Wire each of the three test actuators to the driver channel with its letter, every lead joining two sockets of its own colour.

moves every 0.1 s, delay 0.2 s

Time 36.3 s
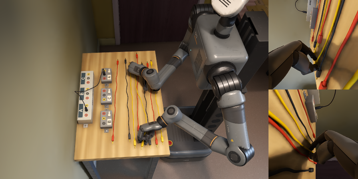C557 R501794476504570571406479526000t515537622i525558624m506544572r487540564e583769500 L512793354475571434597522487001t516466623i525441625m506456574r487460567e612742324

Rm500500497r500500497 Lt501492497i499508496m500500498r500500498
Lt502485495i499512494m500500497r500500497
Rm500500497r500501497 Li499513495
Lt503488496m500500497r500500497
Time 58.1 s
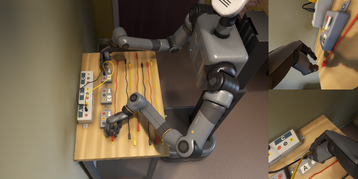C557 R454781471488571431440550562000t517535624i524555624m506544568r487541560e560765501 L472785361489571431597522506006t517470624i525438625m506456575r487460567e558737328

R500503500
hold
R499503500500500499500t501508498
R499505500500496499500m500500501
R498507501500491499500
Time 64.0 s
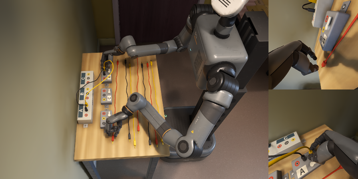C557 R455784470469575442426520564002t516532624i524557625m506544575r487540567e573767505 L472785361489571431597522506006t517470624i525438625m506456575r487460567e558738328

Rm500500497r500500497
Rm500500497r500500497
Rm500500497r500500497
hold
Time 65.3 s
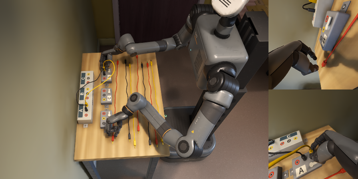C557 R454784470475575439419519556000t515536623i524556624m506545564r487542557e571766509 L472785361489571431597522506006t517470624i525438625m506456575r487460567e558738328

R502510498501517499500e505504484
R500509500501504499500t511528488i498475487e501499503
R498508502500490499500e498496516
R498507502500490499500e498497513 L499500502499500500500
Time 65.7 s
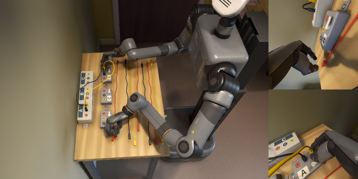C557 R455786470463575445433519572000t512536623i524554624m506545563r486542556e573768503 L472785361489571431597522506006t517470624i525438625m506456575r487460567e558738328

R499507501
hold
hold
hold
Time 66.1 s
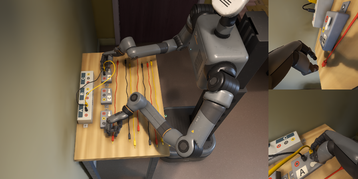C557 R454786470468575442426519564000t513536623i524554624m506545563r486542556e572767508 L472785361488570430597522506006t517470624i525438625m506456575r487460567e558738328

hold
R500503500t511527488i498476487
R500500500t511525490i498478489
R500498501t511524491i498480490
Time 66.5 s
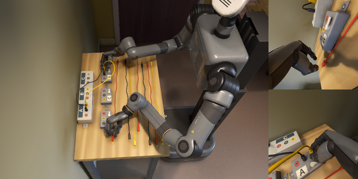C557 R454786470468575442426519564000t513536623i524554624m506545563r486542556e572767508 L472785361489571430597522506006t517470624i525438625m506456575r487460567e558738328

R500496501t512522491i499481490
R500496500t512522492i499481491
R500496500t512521492i499482491
Rt511521492
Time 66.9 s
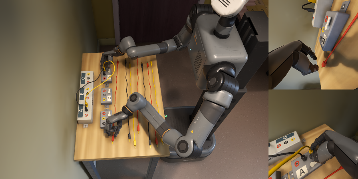C557 R454786470469575442426520565000t513535623i524555624m506545563r486542556e572767507 L472785361489571430597522506006t517470624i525438625m506456575r487460567e558738328

hold
hold
Ri499482492
Rt511520493
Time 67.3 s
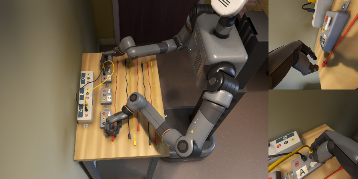C557 R454785470469575442426519565000t514535623i524555624m506545563r486542556e572767507 L472785361489571430597522506006t517470624i525438625m506456575r487460567e558738328

R500497500
R500503500
R499508499
R500508499
Rt507516495i499487495
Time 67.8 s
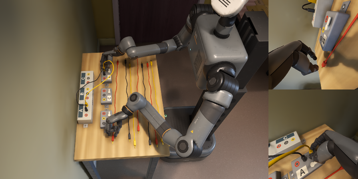C557 R454786470469575442426519565000t515534623i524555624m506545563r486542556e572767507 L472785361489571430597522506006t517470624i525438625m506456575r487460567e558738328

Rt502506499i500495499
Rt499500500i500501500
Rt499499500i500501500
Rt500499499i500502499
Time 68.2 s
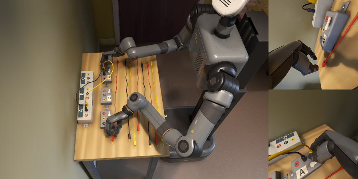C557 R454786470468575442426518565001t516533624i524555625m506545563r486542556e572767507 L472785361488570430597522506006t517470624i525438625m506456575r487460567e558738328

Rt500498500i500502500
Rt500497500i500504500
hold
Rt501499500i500503500m500499502r500499502
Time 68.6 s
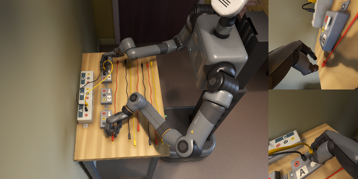C557 R454787470469575442426519565004t515531624i524558624m506545563r486542556e572767507 L472785361489571430597522506006t517470624i525438625m506456575r487460567e558738328

R500501500i500502500m500499506r500499505
R500500500t501501499m500498507r500497506
R501496501i500501500m500499507r500498506
R502491503t501501500m500500506r500499505
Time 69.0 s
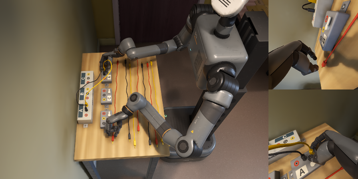C557 R454788470469575442426519565007t516529624i525561625m506544567r487541559e572767507 L472785361489571430597522506006t517470624i525438625m506456575r487460567e558738328

R502486504502499500500r500500504
R503480504504499499500m500501503
R504475504507498498500
R504473503510496498500e485494511
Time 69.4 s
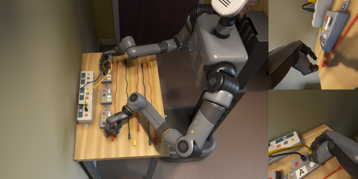C557 R455784471469576443426518564006t517530623i525562625m506543573r487540565e572767508 L472785361489571430597522506006t517470624i525438625m506456575r487460567e558738328

R504475502514495497500e482492513
R505478503516495496500
R505480504517495496500
R505481506517494496500
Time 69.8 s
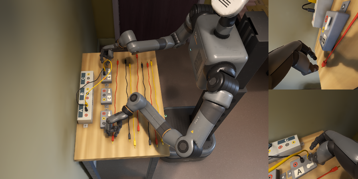C557 R457772473475586456423509563006t517530624i525562625m506544575r487540566e564763513 L472785361489571430597522506006t517470624i525438625m506456575r487460567e558738328

R506483508517494496500
R507484509517494497500 L500500500
R507487510516494497500
R507492511516495496500
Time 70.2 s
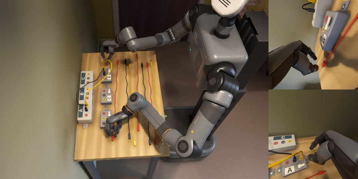C557 R460765477482596478418498557006t517530624i525562625m506544575r487540566e557759517 L472785361489571430597522506006t517470624i525438625m506456575r487460567e558738328

R508496513517495496500
R508500514517494496500
R507503512517494496500e497490516
R507507510517494496500
